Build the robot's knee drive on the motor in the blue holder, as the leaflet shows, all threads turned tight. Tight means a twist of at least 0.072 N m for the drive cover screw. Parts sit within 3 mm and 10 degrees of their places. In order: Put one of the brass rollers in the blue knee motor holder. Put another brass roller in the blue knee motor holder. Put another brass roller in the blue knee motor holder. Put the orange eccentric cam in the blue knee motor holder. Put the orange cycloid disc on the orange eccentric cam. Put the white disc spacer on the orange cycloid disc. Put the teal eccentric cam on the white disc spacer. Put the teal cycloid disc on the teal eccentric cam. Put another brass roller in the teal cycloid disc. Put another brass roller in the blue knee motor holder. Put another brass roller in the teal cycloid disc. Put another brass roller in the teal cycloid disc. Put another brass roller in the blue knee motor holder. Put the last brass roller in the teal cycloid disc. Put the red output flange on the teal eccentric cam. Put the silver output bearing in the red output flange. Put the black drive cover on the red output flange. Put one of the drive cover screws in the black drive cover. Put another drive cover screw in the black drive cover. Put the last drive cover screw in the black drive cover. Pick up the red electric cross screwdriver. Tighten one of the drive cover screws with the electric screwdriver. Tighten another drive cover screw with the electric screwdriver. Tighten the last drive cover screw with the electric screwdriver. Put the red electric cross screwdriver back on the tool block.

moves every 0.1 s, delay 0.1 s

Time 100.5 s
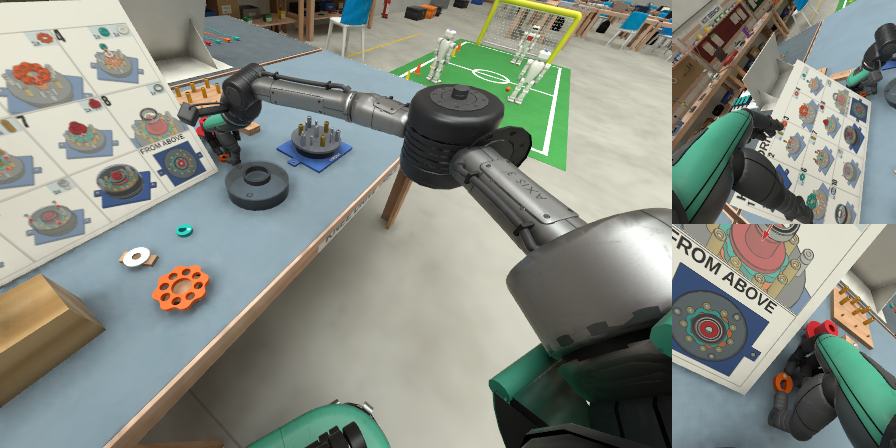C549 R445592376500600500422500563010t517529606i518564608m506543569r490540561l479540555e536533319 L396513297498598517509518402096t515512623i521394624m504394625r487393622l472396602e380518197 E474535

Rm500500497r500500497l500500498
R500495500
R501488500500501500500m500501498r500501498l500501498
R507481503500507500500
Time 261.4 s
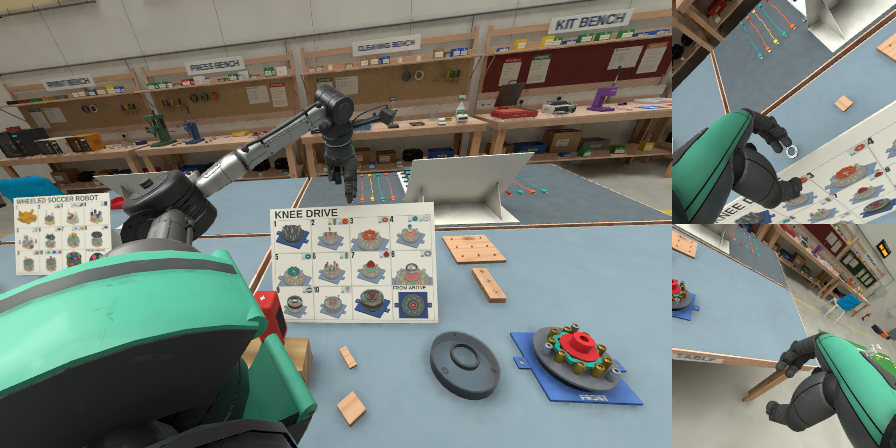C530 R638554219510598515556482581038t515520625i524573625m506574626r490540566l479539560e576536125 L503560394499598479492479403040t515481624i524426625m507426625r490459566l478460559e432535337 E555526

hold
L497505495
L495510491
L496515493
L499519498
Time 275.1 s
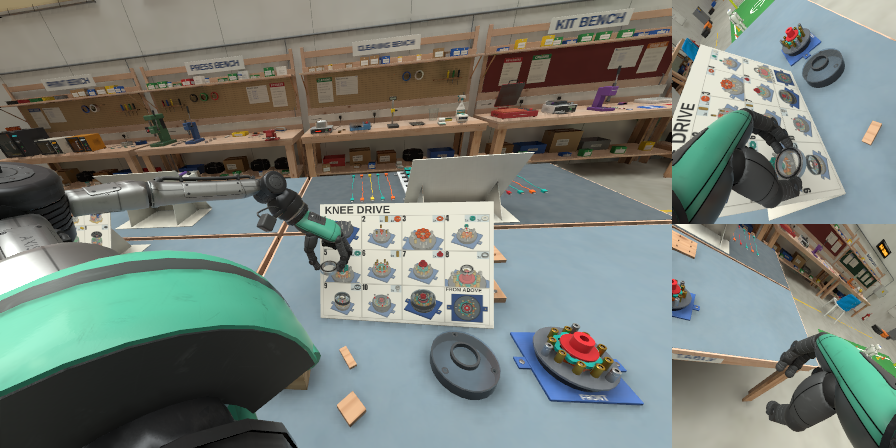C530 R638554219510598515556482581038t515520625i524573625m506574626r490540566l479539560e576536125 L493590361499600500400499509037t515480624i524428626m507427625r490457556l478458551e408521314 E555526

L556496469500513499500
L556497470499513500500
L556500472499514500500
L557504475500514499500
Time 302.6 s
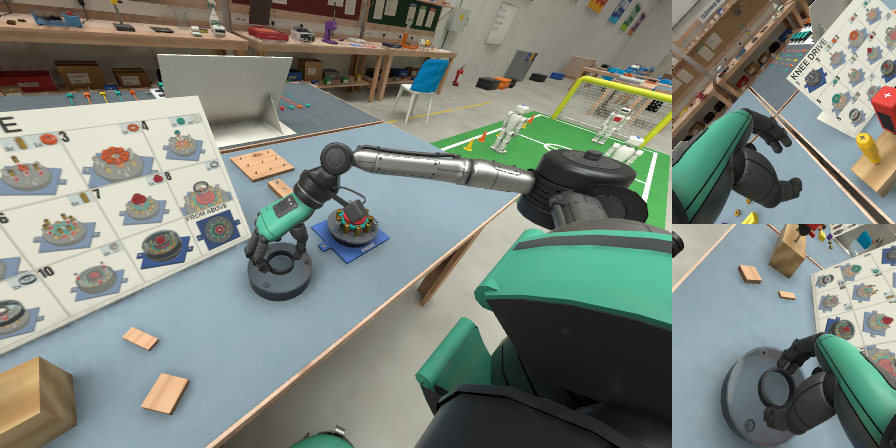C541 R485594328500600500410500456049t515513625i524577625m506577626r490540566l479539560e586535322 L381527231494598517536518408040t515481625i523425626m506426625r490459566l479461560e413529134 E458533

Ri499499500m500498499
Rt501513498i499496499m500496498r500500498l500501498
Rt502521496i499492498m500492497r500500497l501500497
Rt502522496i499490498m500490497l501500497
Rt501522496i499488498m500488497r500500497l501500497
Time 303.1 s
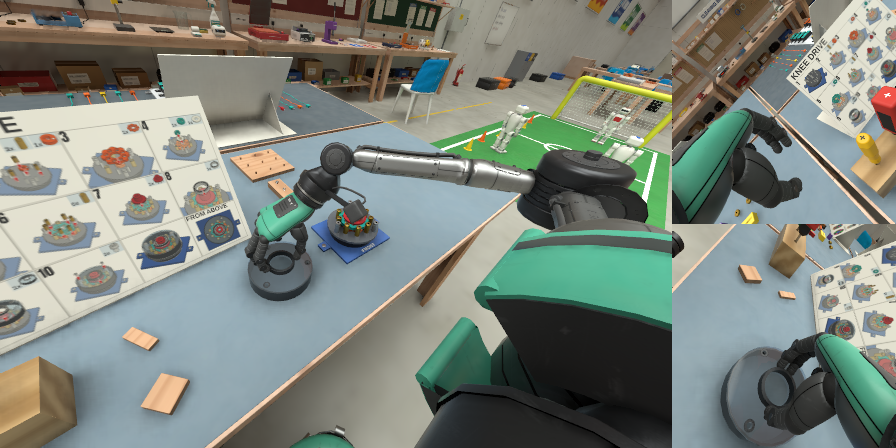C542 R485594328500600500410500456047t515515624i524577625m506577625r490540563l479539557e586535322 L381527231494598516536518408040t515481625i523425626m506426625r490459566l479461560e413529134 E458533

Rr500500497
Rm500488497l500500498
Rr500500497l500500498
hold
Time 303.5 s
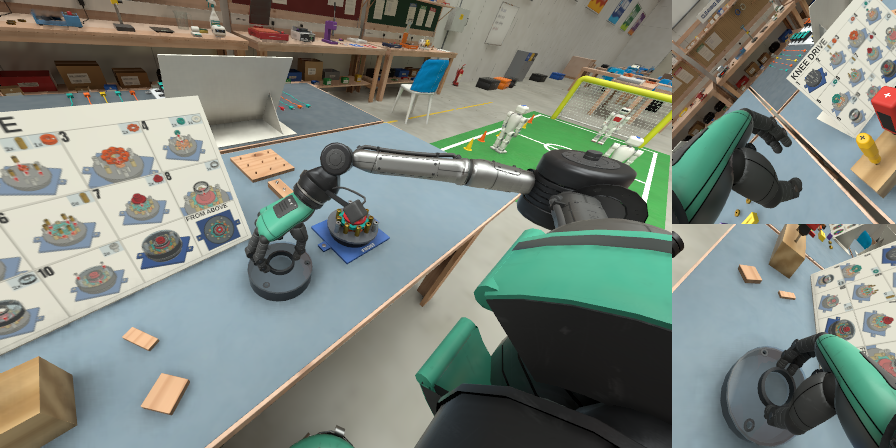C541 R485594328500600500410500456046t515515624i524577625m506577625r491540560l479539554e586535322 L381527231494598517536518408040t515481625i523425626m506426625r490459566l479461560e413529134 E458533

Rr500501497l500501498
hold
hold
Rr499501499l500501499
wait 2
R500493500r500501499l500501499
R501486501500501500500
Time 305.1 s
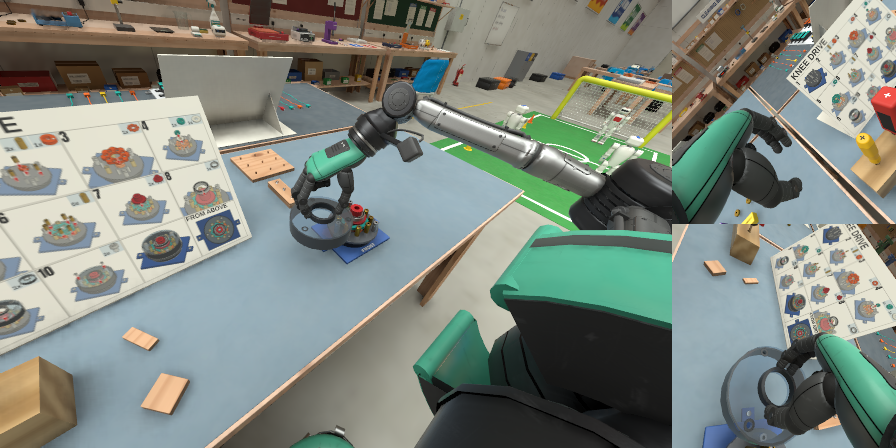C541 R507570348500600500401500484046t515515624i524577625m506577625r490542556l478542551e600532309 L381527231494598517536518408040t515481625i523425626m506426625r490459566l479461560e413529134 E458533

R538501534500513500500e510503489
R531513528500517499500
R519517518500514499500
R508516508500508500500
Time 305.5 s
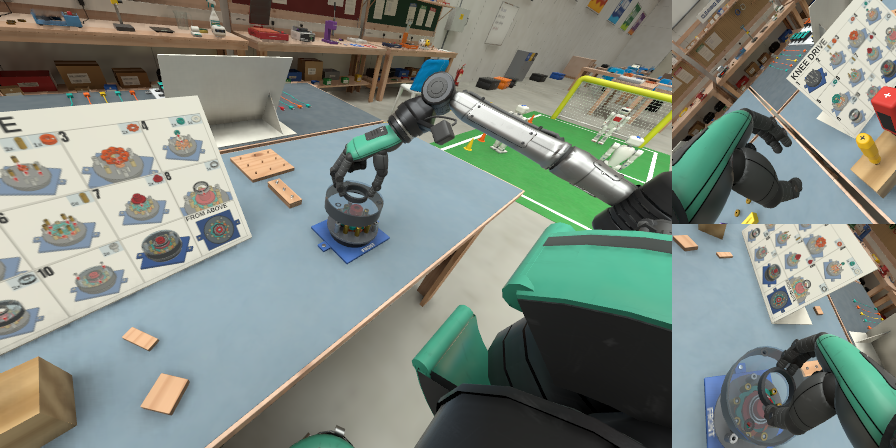C542 R522572362500600500400500505046t515515624i524577625m506576625r490542556l478542551e604533304 L381526231494598517536518408040t515481625i523425626m506426625r490459566l479461560e413529133 E458533

R502510503
hold
hold
R500499499
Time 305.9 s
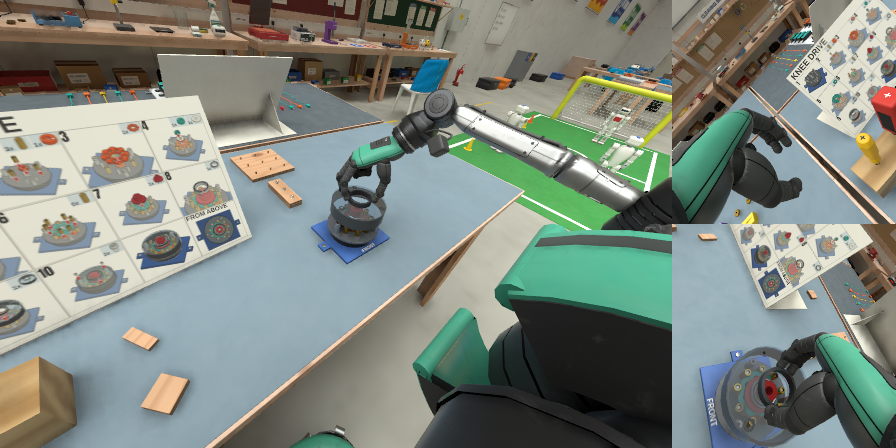C542 R523576363500600500400500509046t515515624i524577625m506577625r490542556l478542551e604533303 L381526231494598517536518408040t515481625i523425626m506426625r490459566l479461560e413529134 E458533

hold
R500502500500500499500
R499504501500499499500t500522496r500501499
R499504501
R499504500
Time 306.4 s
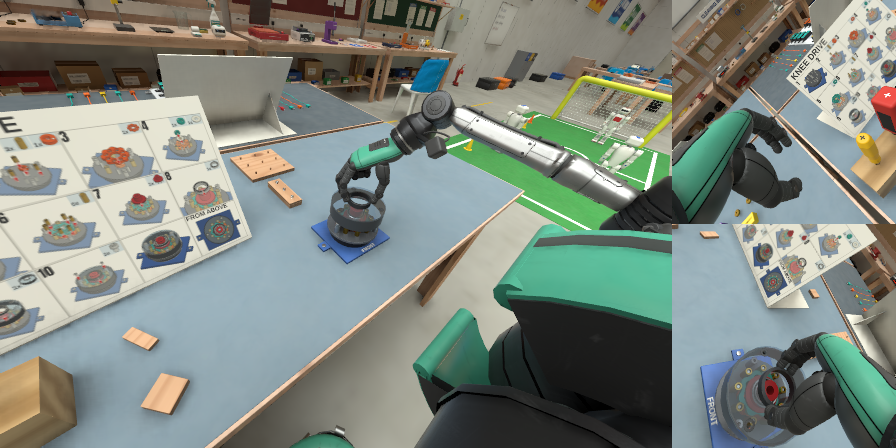C542 R523577363501600500400501508046t514515624i524577625m506577625r490543556l478542551e604533304 L381527231494598516536518408040t515481625i523425626m506426625r490459566l479461560e413529133 E458533

R500507500
R500511500
R500513500
R500512500
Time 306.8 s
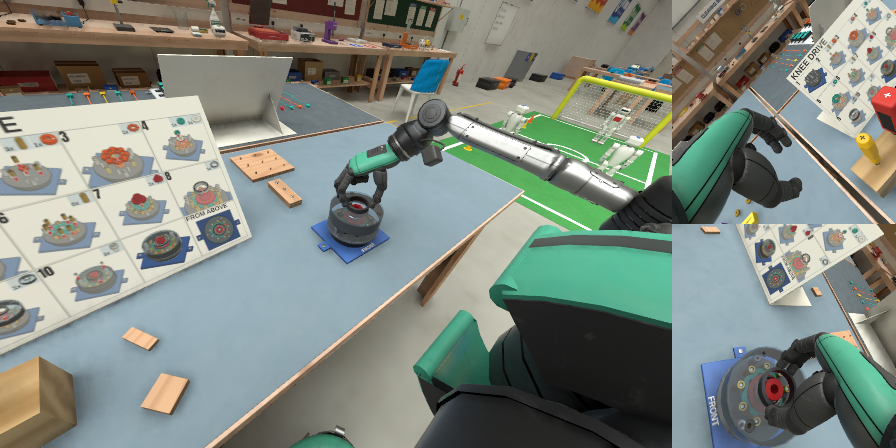C542 R523582363500600500400501508046t514515624i524577625m506577625r490543556l478542551e604533304 L381526231494598517536518408040t515481625i523425626m506426625r490459566l479461560e413529134 E458533

R501507500
hold
hold
hold
R499500500
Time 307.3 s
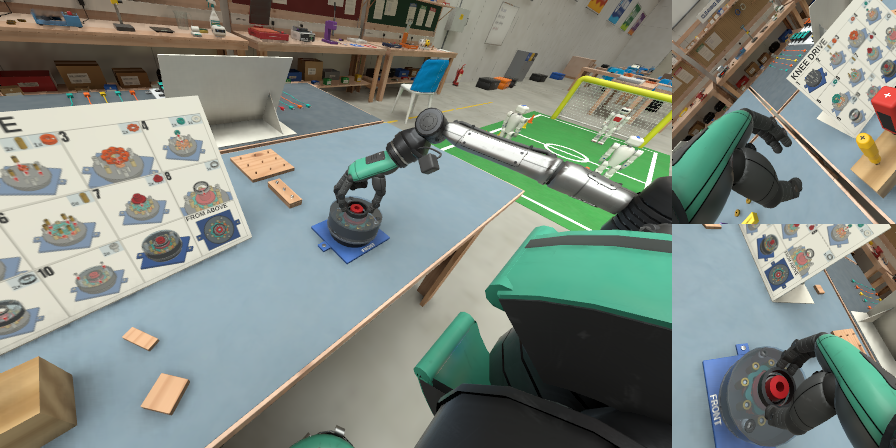C541 R523584363500600500400501508046t514515624i524577625m506577625r490543556l478542551e604533304 L381526231494598517536518408040t515481625i523425626m506426625r490459566l479461560e413529134 E458533

R499500500500501500500
R500501499
R500502499501501500500
R500502500
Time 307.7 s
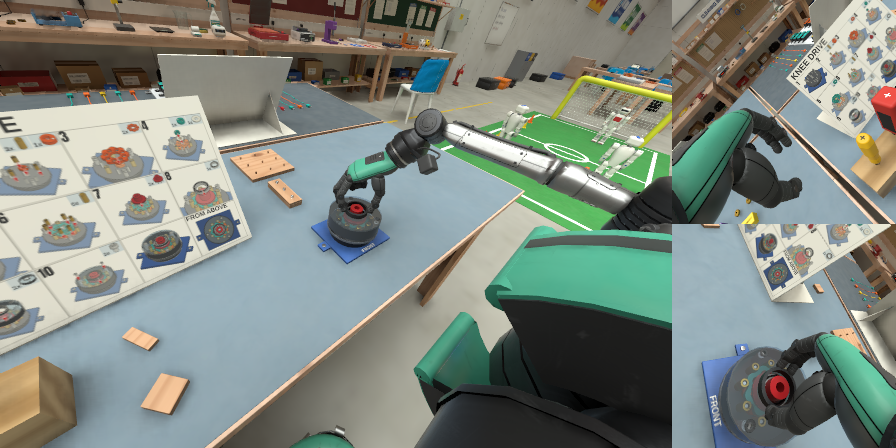C542 R523584363500600500400500509046t514515624i524577625m506577625r490543556l478542551e604533303 L381527231494598516536518408040t515481625i523425626m506426625r490459566l479461560e413529133 E458533

R500501500500500500500t501517497i499491499m500491498
Rt500506500i500497500m500497500
Rt500499500i500501500m500501500
Rt500499500i500501500m500501500
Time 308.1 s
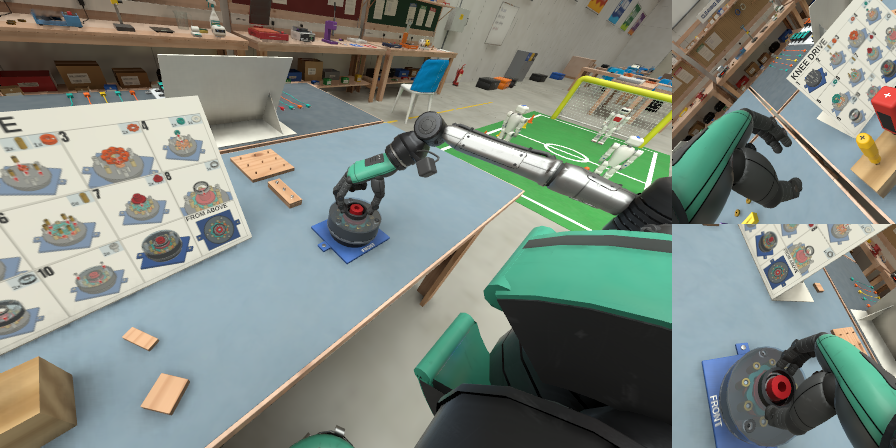C542 R523585363500600500400500509048t514514624i524577625m506577626r490543556l478542551e604533304 L381526231494598516536518408040t515481625i523425626m506426625r490459566l479461560e413529133 E458533

Rt500499500i500502500m500502500
Rt500498500i500502500m500502500
Rt500495500i500506500m500506500r500499501l500499501
Rt501495500m500506500r500499502
Rt501497500i499505500r500499505l501498505
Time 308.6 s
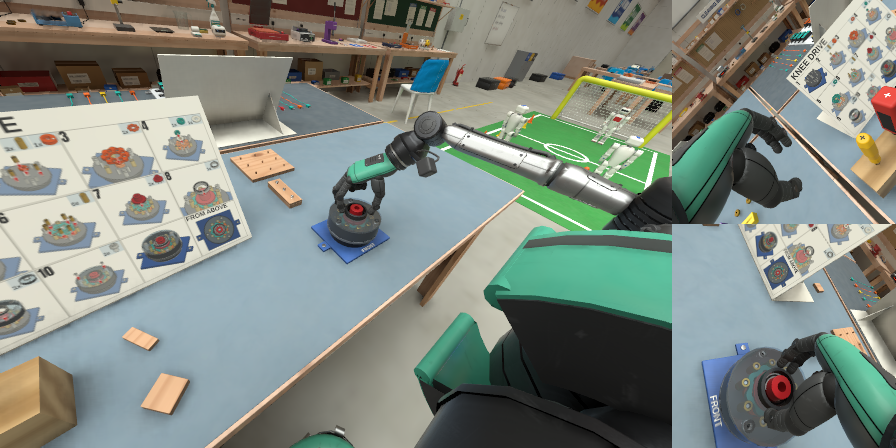C541 R523585363500600500400500509057t514510624i524582625m506582626r490542556l478541551e604533304 L381527231494598517536518408040t515481625i523425626m506426625r490459566l479461560e413529134 E458533

Rr500499504l500499503
Rr500499507l501499506
hold
Rr500499505l501499504
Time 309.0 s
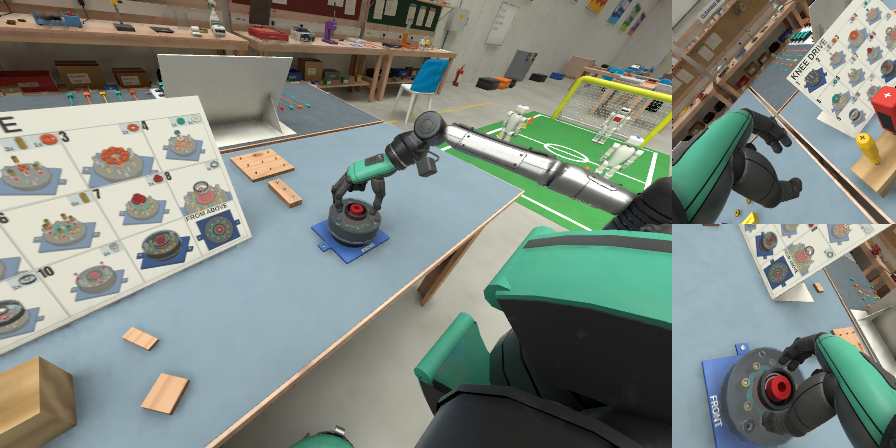C541 R523585363500600500400500509062t515508624i523585625m506585626r490541564l479539558e604533304 L381527231494598517536518408040t515481625i523425626m506426625r490459566l479461560e413529134 E458533

Rr500500502
hold
R500498500
R500489500
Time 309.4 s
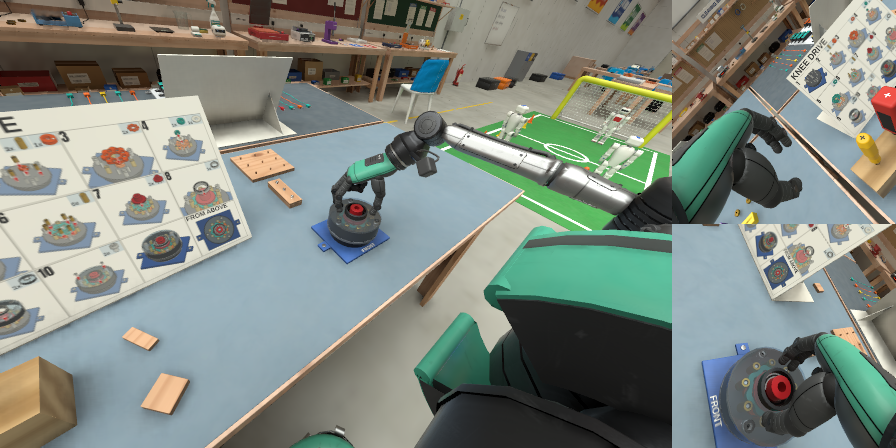C541 R523584363500600500400500509062t515508624i523585625m506585626r490540566l479539559e604533304 L381527231494598517536518408040t515481625i523425626m506426625r490459566l479461560e413529134 E458533

R500479499
R500476499
R500479500
R500487500
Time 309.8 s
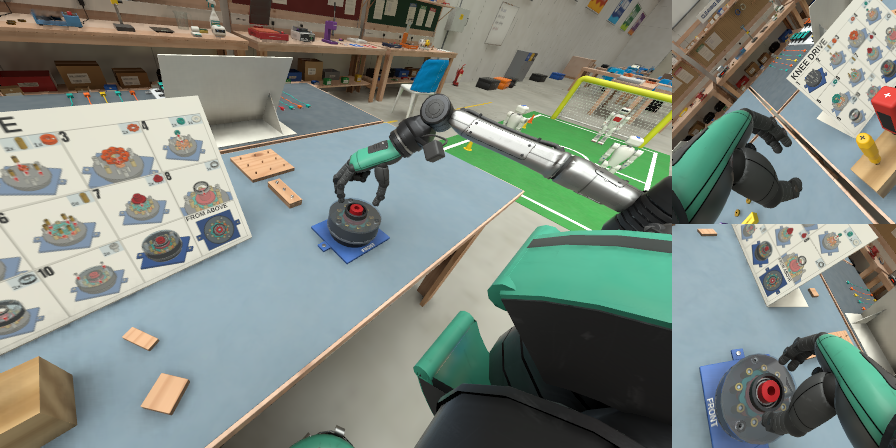C541 R523576363500600501400500509062t515508624i523585625m506585626r490540566l479539559e604533304 L381527231494598517536518408040t515481625i523425626m506426625r490459566l479461560e413529134 E458533

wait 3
Ri500501500m500500499
Rt500495501i498506501m500488496
Rt500488500i495513500m499469481
Rt500483499i494516499m500463463
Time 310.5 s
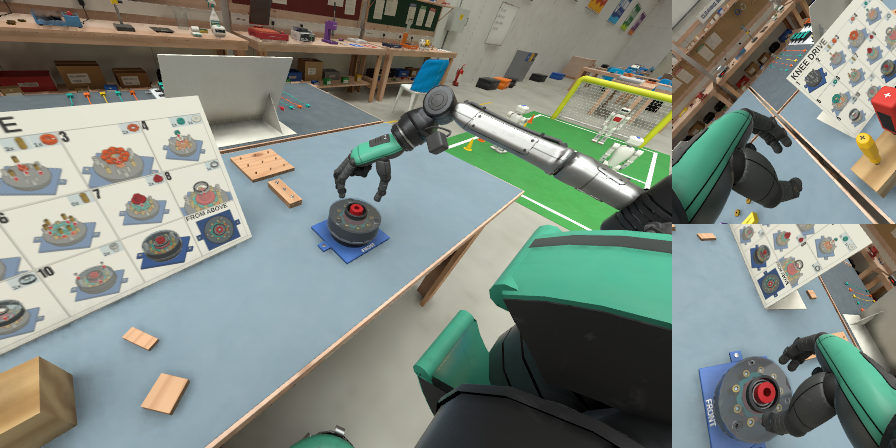C541 R523574363500600500400500509063t515505625i522590626m506578623r490540566l479539559e604533304 L381527231494598517536518408040t515481625i523425626m506426625r490459566l479461560e413529134 E458533

Rt500485498i494514498m501473459
hold
hold
Rm500499494
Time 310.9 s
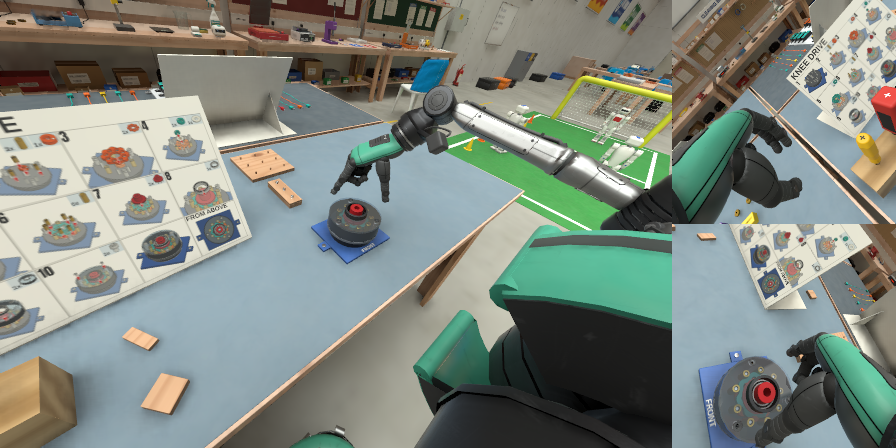C541 R523574363500600500400500509071t515488623i516605624m506544580r490540566l479539559e604533304 L381526231494598517536518408040t515481625i523425626m506426625r490459566l479461560e413529134 E458533

Rm500500495
R495500503t500505501i499495501
R487500509500501500500t500511501i499489501
R475501517500503500500t500512501i500488501
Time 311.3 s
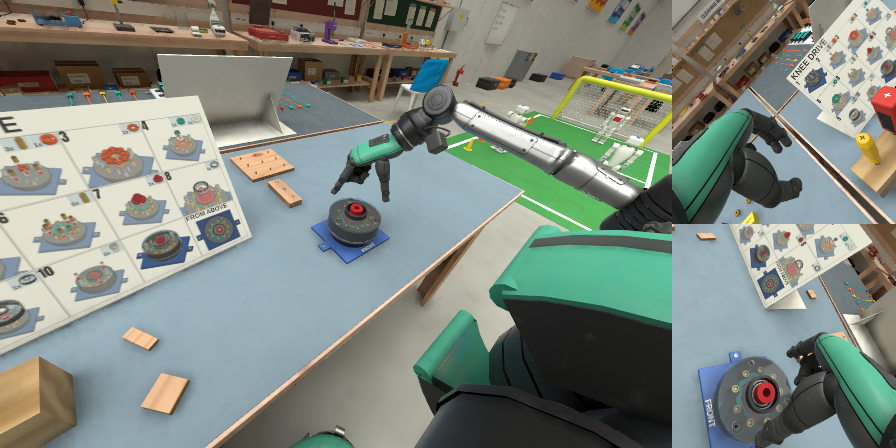C541 R520574365500600500400500510063t515493624i515598626m506544574r490540566l479539559e602532306 L381526231494598517536518408040t515481625i523425626m506426625r490459566l479461560e413529134 E458533

R463502524500505500500t500511499i500492499
R454502530500506500500t500510494i500492491
R449502533500506500500t500512486i500490485
R451511531501506501500t501511484i501490483e459499531
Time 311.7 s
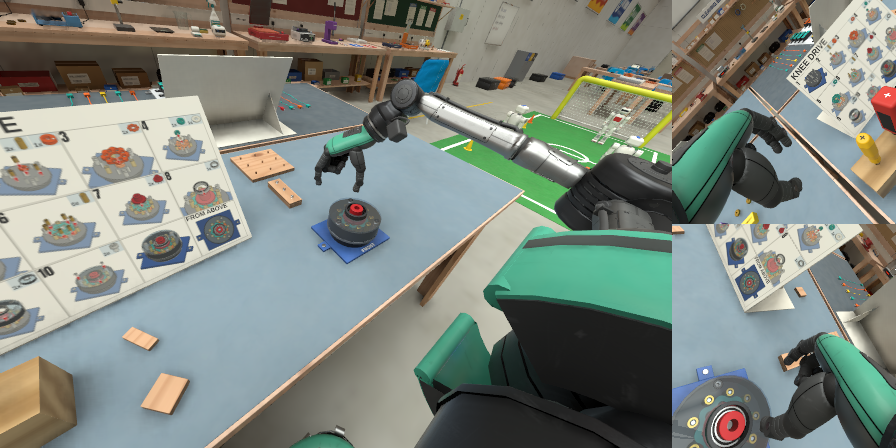C541 R505575375501600499401501516043t515507621i515585621m506544574r490540566l479539559e588533321 L381526231494598517536518408040t515481625i523425626m506426625r490459566l479461560e413529134 E458533

R457525527501505501500t501509488i502491490
R464535524501504501500t501511494i501490496
R470542520501504500500t501510498i501490499
R478538514t501511499
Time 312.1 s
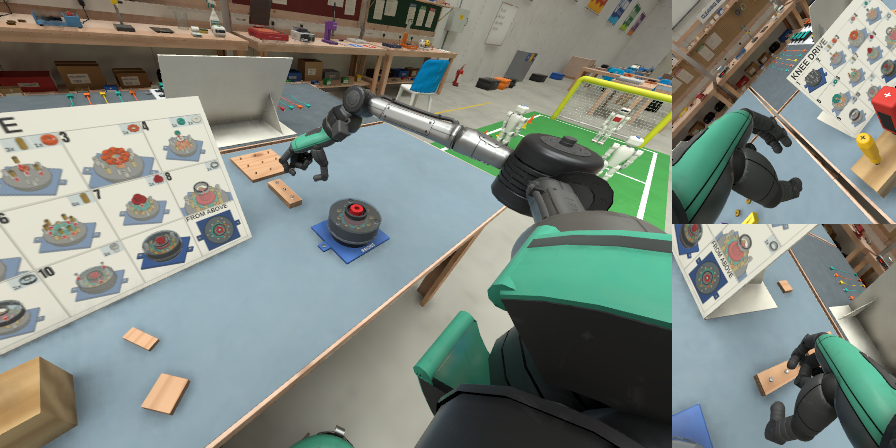C541 R486589388500600499403501524020t517522607i517571608m506544574r490540566l479539559e572535330 L381527231494598516536518408040t515481625i523425626m506426625r490459566l479461560e413529134 E458533

R487529508t501508500i501495500
R495517504501501501500t500501500i500499500
R499507501t500497499i501495498m500500499r500500499l500500499
Rt500498500i500498500m500499500r499500500l500500501
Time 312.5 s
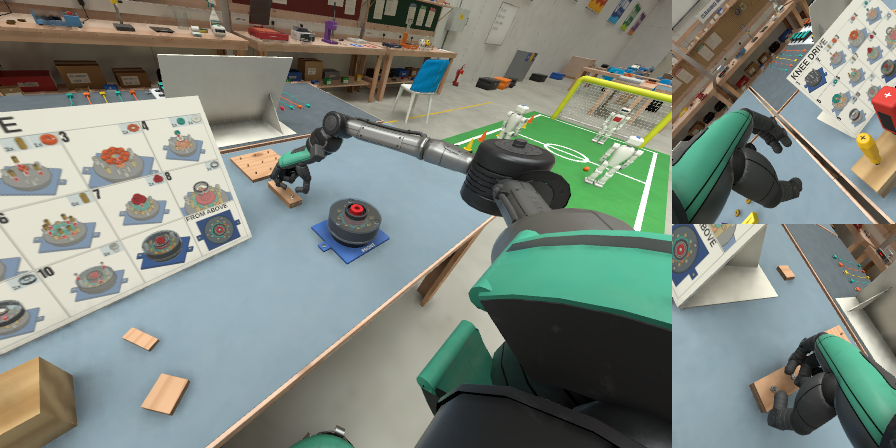C541 R482598390500600499403500525012t517528607i517567608m506544574r490540566l479539559e567538331 L381527231494598516536518408040t515481625i523425626m506426625r490459566l479461560e413529133 E458533

Rt500502500m500500501l500500501
Rt500504500i500500501m500500501r500500501l500500501
Rt500503499i500496499m500500499r500500499l500500499
Rt500499500i500499500m500500499r501500500l500500499
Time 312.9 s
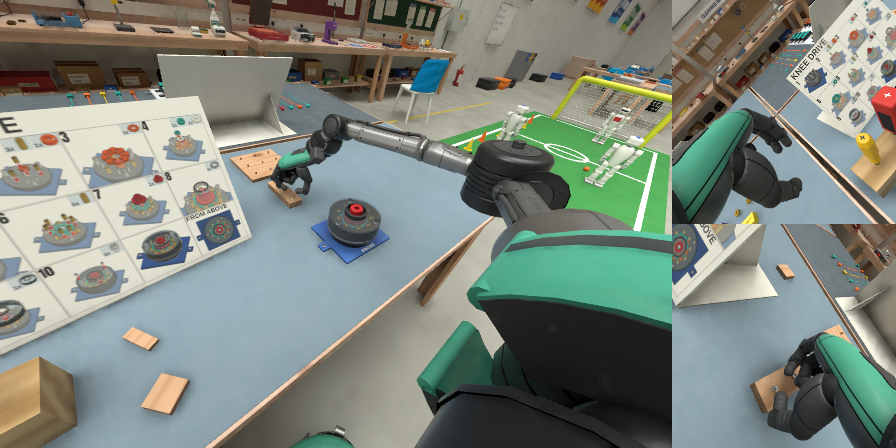C541 R482598390500600500403500525009t517529606i518564607m506543574r490540566l479539560e568538331 L381527231494598517536518408040t515481625i523425626m506426625r490459566l479461560e413529134 E458533

Rt500501500i500498500
Ri500502501m500500501r500500501
Rt500501500
Ri500501500
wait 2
R501501500
R502504500
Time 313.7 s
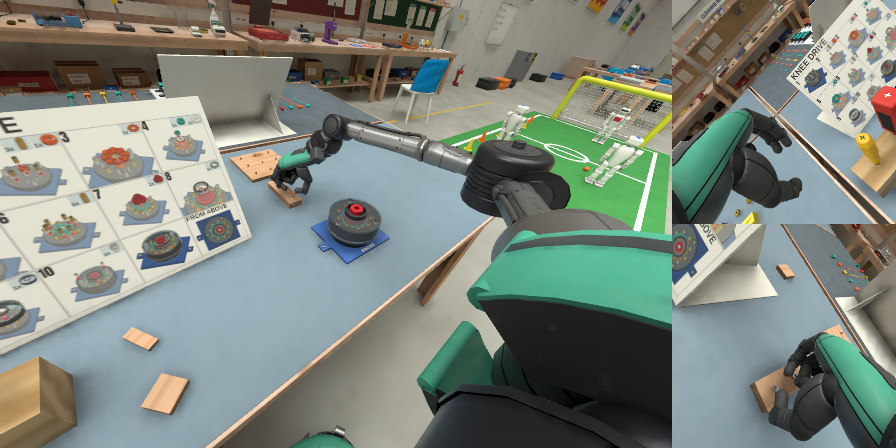C541 R482598390500600500403500525009t517530606i518564608m506543574r490540566l479539559e568538331 L381527231494598517536518408040t515481625i523425626m506426625r490459566l479461560e413529134 E458533

R501507500
R500510500
R500509500
hold
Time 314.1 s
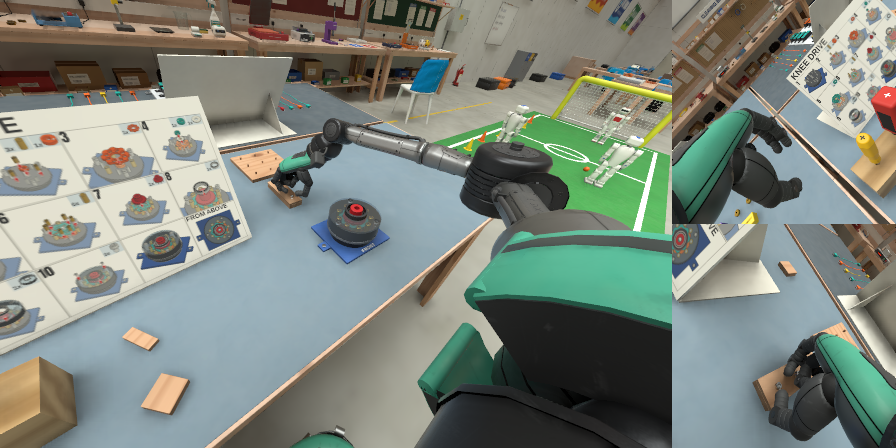C541 R483601390500600500403500525009t517530606i518564608m506543574r490540566l479539559e567539331 L381527231494598517536518408040t515481625i523425626m506426625r490459566l479461560e413529134 E458533

hold
Rt500501500i500499500
Rt500505500i500495500
hold
Ri500495500
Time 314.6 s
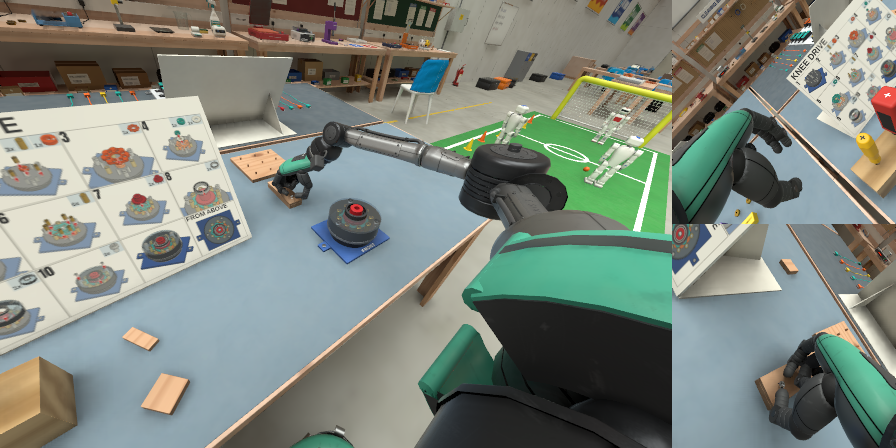C541 R483602390500600500403500525003t517533606i518560608m506543574r490540566l479539559e567539331 L381527231494598517536518408040t515481625i523425626m506426625r490459566l479461560e413529134 E458533

Ri500495500
Rt500501500i500495500
Rt500502500i500495500
Rt501503500i501495499
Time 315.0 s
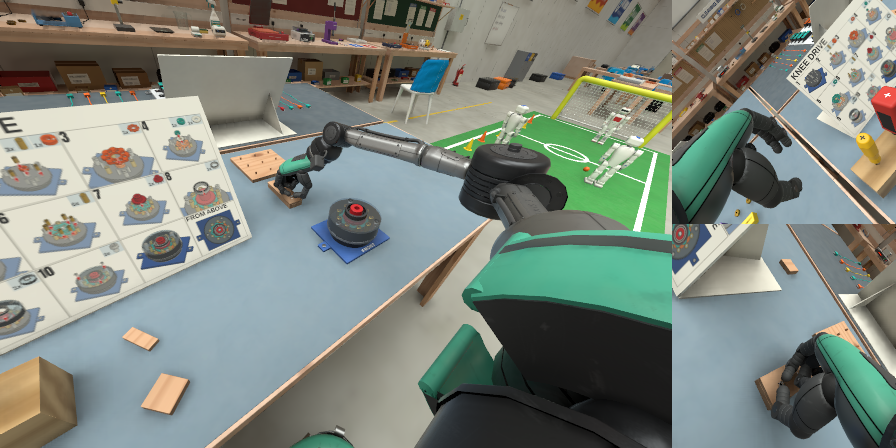C541 R483602390500600500403500525000t517536606i519555608m507543574r490540566l479539559e567539331 L381527231494598517536518408040t515481625i523425626m506426625r490459566l479461560e413529134 E458533

Rt500499500i500499500
Rt501501498i501498498m500500499r500500499
Rt501503498i501497498m500500497r500500497l501501498
hold
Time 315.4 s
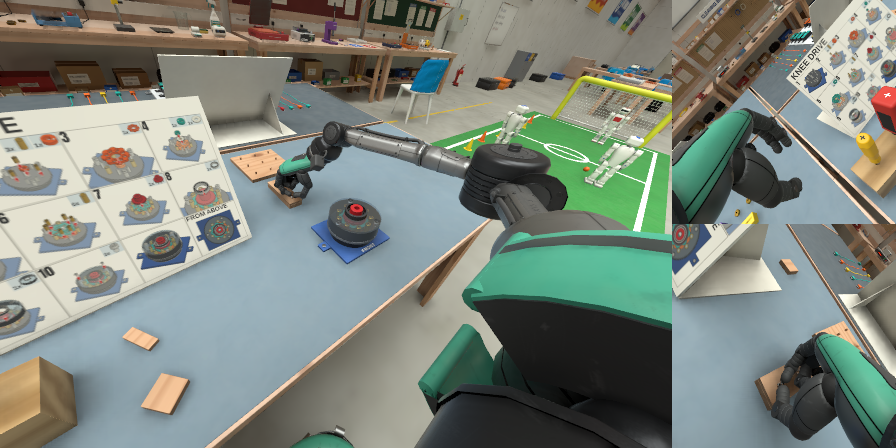C541 R483602390500600500403500525000t518535606i519554608m507543572r490540564l479539558e567539331 L381527231494598516536518408040t515481625i523425626m506426625r490459566l479461560e413529134 E458533

Rt500504499i500496499m500500497r500500497l501500497
Ri500496498m500500497r500500497l500500498
Rm500500497r500500497l500500498
Rm500500497r500500497l500500498
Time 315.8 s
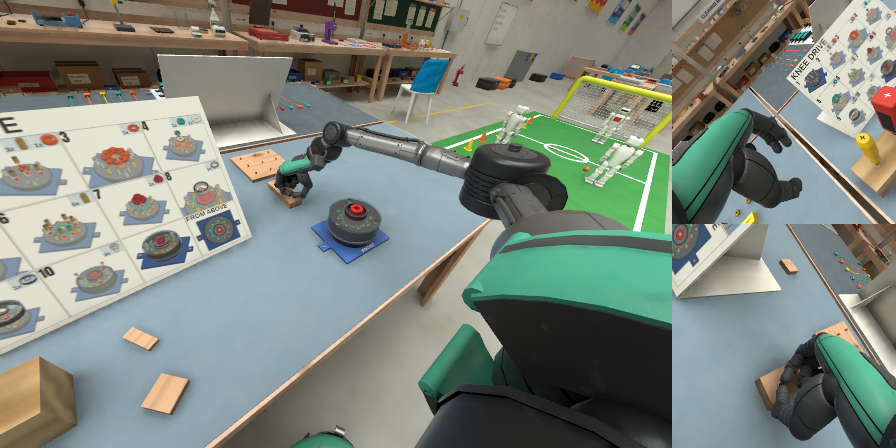C541 R483602390500600500403500525000t517535606i519554608m507543569r490540561l479540556e567539331 L381527231494598517536518408040t515481625i523425626m506426625r490459566l479461560e413529134 E458533

hold
R500499500t501504498m500500497r500501498l500501498
R500496500
R500492500
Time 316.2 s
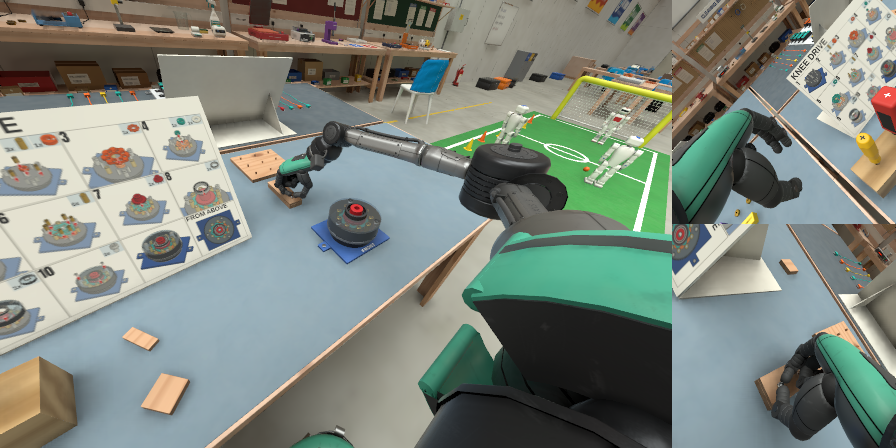C541 R483601390500600500403500525000t517535607i519554608m507543566r490541559l479540553e567539331 L381527231494598516536518408040t515481625i523425626m506426625r490459566l479461560e413529134 E458533

R500490500m500501498r500501498l500501499
R501488499
R506484498
R512478497
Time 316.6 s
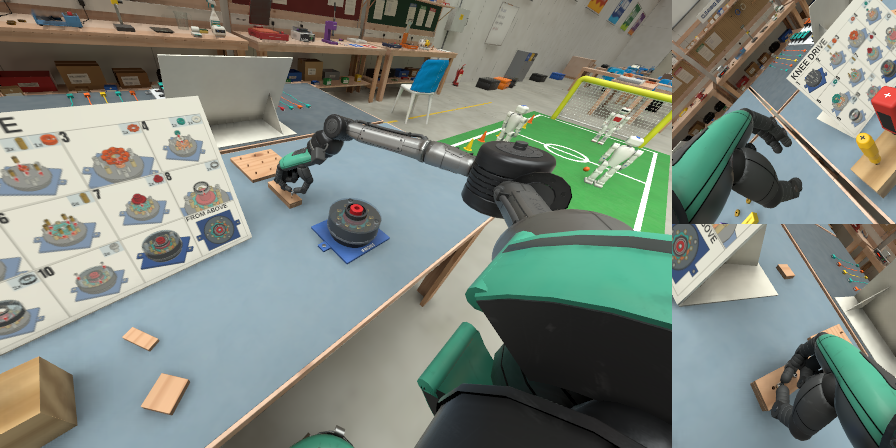C541 R484595389500600500403500525000t517535607i519554608m507544564r490542557l478541552e569538330 L381527231494598516536518408040t515481625i523425626m506426625r490459566l479461560e413529133 E458533

R518468494
R525462492500501499500
R533464489
R540473487
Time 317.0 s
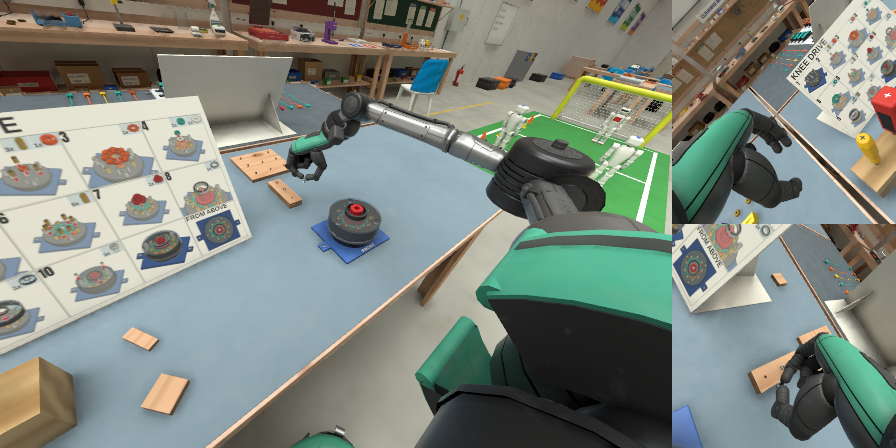C541 R494582386500600501403500526000t518535607i519554608m507544564r490542557l478541552e579534326 L381527231494598517536518408040t515481625i523425626m506426625r490459566l479461560e413529134 E458533

R547488485
R551502483
R547511484
R537515488
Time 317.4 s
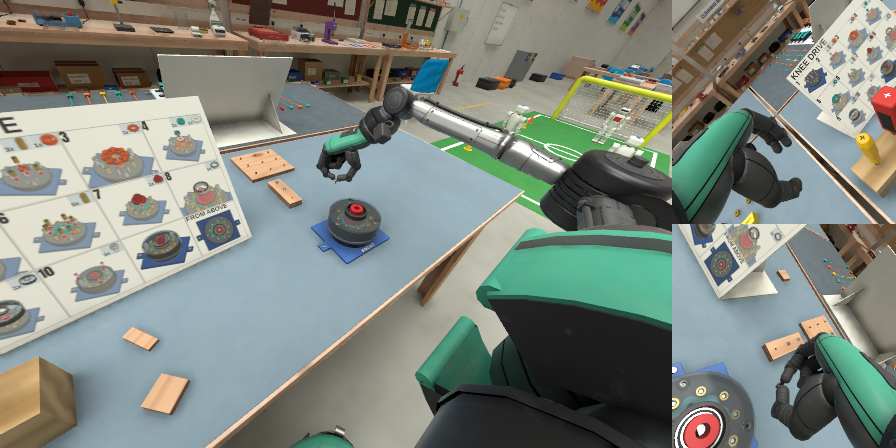C541 R514580380500600501404500526000t518535607i519554608m507544564r490542557l478541552e595533315 L381527231494598517536518408040t515481625i523425626m506426625r490459566l479461560e413529134 E458533

R523516493499500500500
R510513497
R503508499
hold
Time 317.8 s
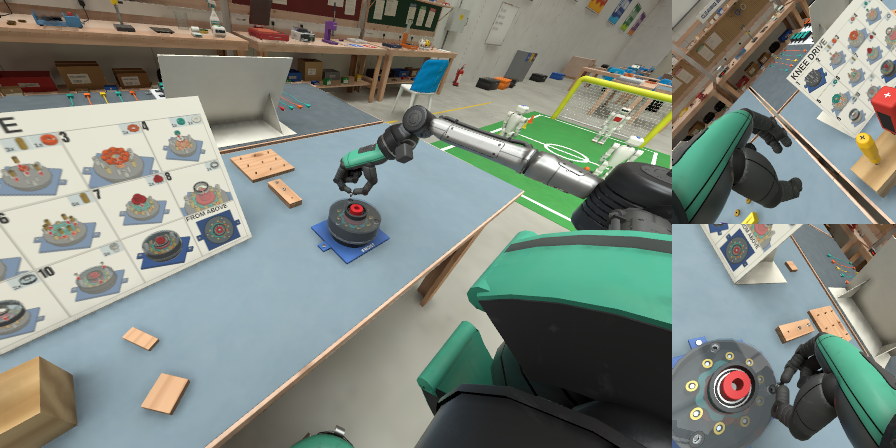C541 R520586378500600500404500526000t518535607i519554608m507544564r490542557l478541552e599533311 L381527231494598516536518408040t515481625i523425626m506426625r490459566l479461560e413529133 E458533

hold
R501500500
R501501500
R501502500
R501502500501500501500
